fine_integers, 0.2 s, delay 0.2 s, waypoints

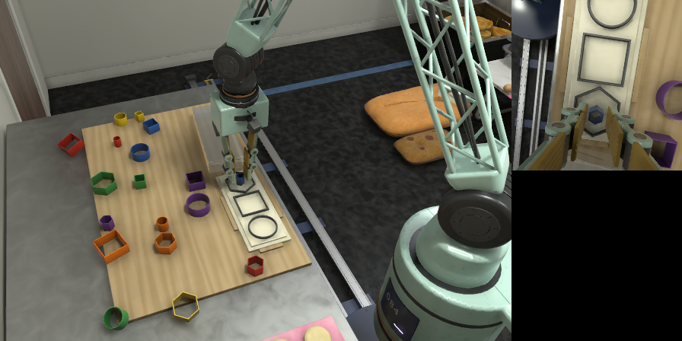R 392 -419 68, 0 -1 -100, 100 0 0, 30. Base. Camera 683 443 925, -27 -68 -68, -93 35 1
39191,-41862,6809,22106,22214,-13,2962,0,0,0

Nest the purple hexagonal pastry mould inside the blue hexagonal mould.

45705,-41383,9572,22115,22223,-3,4365,2,46,1
